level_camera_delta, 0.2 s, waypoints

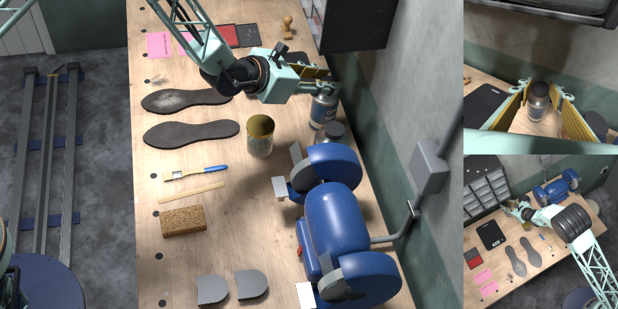R 237 1013 1031, 78 48 41, 47 0 -88, 47. Camera 1189, -1 79 61, 100 1 0

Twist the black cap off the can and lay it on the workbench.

R502512499499479501489
